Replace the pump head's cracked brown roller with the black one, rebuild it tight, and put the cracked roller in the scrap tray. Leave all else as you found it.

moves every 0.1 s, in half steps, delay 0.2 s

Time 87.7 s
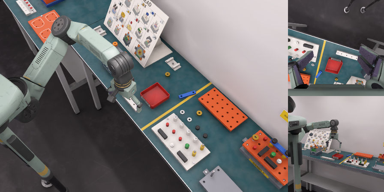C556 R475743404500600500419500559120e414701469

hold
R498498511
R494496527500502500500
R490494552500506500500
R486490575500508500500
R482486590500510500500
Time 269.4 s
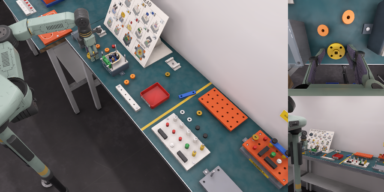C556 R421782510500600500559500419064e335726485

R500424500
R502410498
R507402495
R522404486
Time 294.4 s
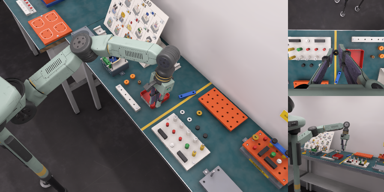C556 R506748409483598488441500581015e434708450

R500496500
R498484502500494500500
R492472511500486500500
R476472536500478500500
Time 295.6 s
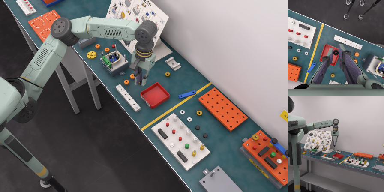C556 R489742435490598482415500552015e411704471

R443500584500468500500
R443500586500470502500
R445500584500470502500
R445500586500468500500e426496516
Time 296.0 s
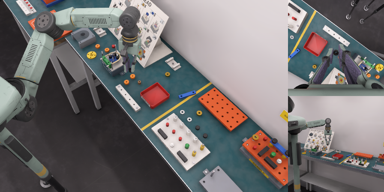C556 R476742454494598480405501530015e392703479

R445500586500470500500e429496512
R445500584500470502500e437500508
R446504582500470502500e438502506
R456516566500472500500
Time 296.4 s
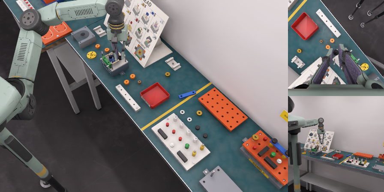C556 R464742472499598479400501507015e376702483

R469526546500474500500
R486530525500484502500
R497526507500494502500
R500516500502498500500
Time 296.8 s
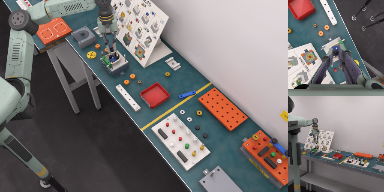C556 R454745487503598479401500485015e365704484

R500506500
R500502500
hold
hold
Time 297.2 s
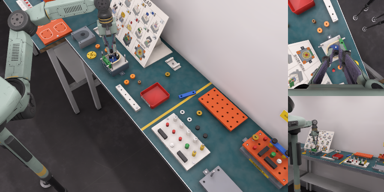C556 R454749488504598480402500482015e364705485

hold
R502512489
R503524481
R502526488
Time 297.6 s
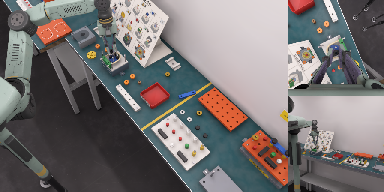C556 R454749487504598480402500482015e364705485

R501522496
R500514500
R500506500
hold
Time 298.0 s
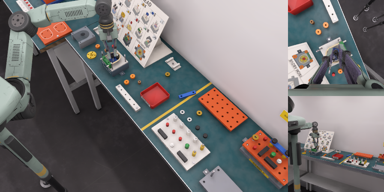C556 R454755485504598480402500483015e363708486

hold
R500504502
R502508502
R502510500
R500508500
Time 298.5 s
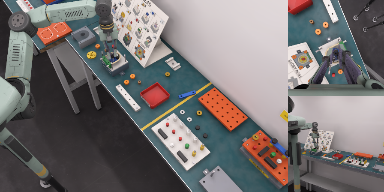C556 R454756485504598480402500483015e363708486

R498512500
R500516500
R500518500
R500516500
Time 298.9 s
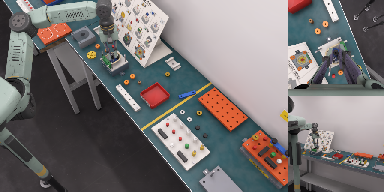C556 R454758485504598480402500483015e363709486

R500514500
R500510500
R500506500
hold
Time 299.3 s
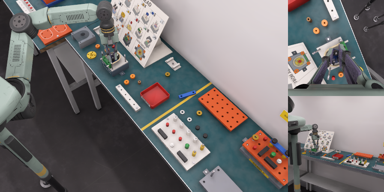C556 R454761485504598480402500483015e363711487

hold
R500500500500500500510
R500500500500500500505
hold
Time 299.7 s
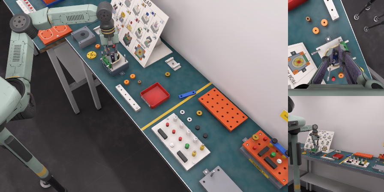C556 R454762485504598480402500482015e363711487

hold
R500498500
R500490500
R500480500
R500474500
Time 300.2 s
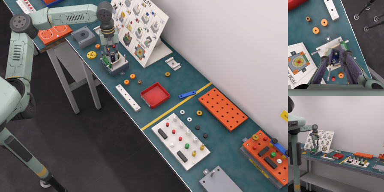C556 R454762485504598480402500482020e363711487

R500474500
R500476500
R500480500
R500488500
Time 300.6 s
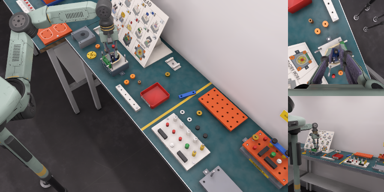C556 R454757485504598480402500483020e363709486

hold
hold
hold
R500484500500492500540
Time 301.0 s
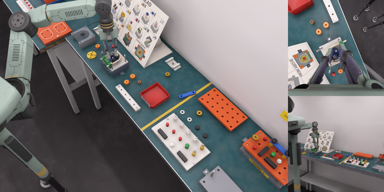C556 R454754485504598480402500482020e363708486

R495470505502480502540
R473468521505454503540e466484491
R451474538507430503538e440494493
R435484551507420503500e428506495
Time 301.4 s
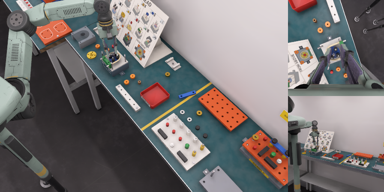C556 R453750486505598482404500471030e363706485

R428496556507418505500e425498488
R423506561505416507500e430494483
R424510559503414508500e439502486
R435524551504412510500e453500485
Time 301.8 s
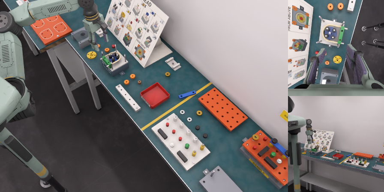C556 R438748498510599492439500421064e348705483

R442542544502406512500e465514494
R457558533500404512500e478520500
R471570523500410510500
R484570511499424508500
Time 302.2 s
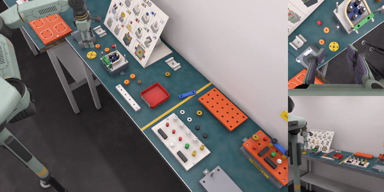C556 R424754508506600499504499400064e336706480

R491564506499440506500
R498546500499462504500
R500528500498480502500
R500512500500494500500
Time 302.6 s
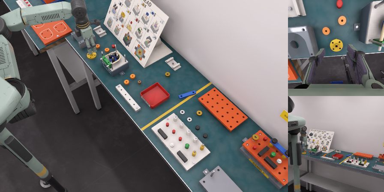C556 R421769511500600500554500416064e335708481

R500506500
R500502500500500500500
hold
hold
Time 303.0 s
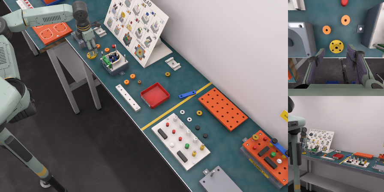C556 R421772511500600500559500419064e336709481

R502514498
R502528498
R502534500
R502534500
R500528500
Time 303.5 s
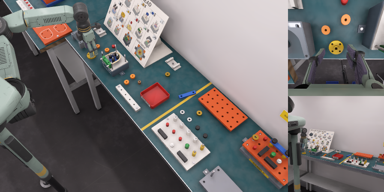C556 R421775510500600500559500419064e336710482

R500520500
hold
hold
hold
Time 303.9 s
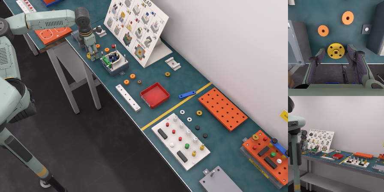C556 R422781510500600500559500419064e336713483

R500500500500500500476
hold
hold
hold
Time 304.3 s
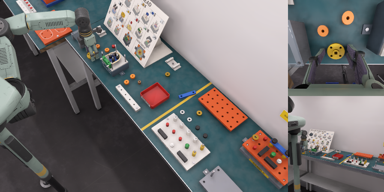C556 R422781510500600500559500419063e336713483

hold
hold
hold
hold
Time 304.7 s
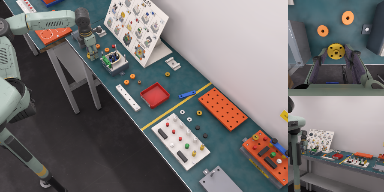C556 R422781510500600500559500419050e336713483

R500490500
R500474500
R500450500
R500426500e501474492
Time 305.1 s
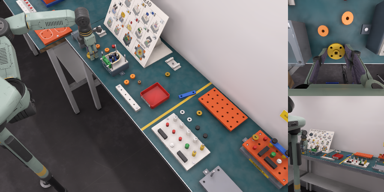C556 R422780510500600500559500419050e336713483

R502408498e504488497
R507400495e512486498
R522408486
R542416471
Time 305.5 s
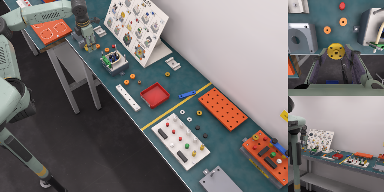C556 R422763510500600500559500419050e336709481

R560438456
R574464445
R582486442e567500513
R585496440e572516519
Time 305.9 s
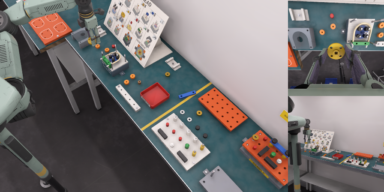C556 R432747503499600500559500419050e344702480

R575508447e563514514
R556522460e548510508
R536530474
R515530490
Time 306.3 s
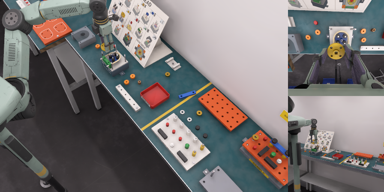C556 R449747491499600500559500419050e360702483

R502522498
R498510500
hold
hold
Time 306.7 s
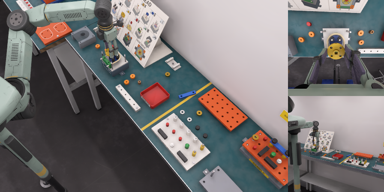C556 R452752488500600500559500419050e363705485

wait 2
R509504507
R516510512
R514514510
R507514507
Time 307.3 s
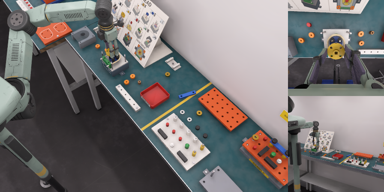C556 R453753489500600500559500419050e364705485

R503514504
R502512500
R500508500
hold
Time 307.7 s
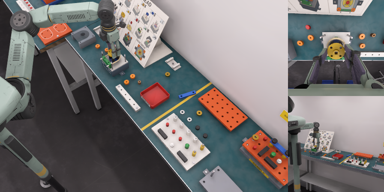C556 R455756491499600500559500419050e366707485

R500500500
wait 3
R500504500
R500508500
R500510500
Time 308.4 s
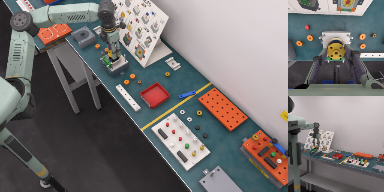C556 R455757491500600500559500419050e366707486

R500510500
R500510500
R500510500
R500510500
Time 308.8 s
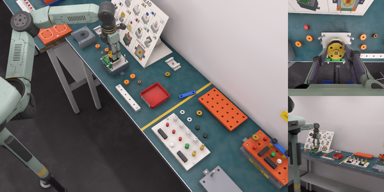C556 R455759491500600500559500419050e366708486

R500508500
R500506500
hold
hold
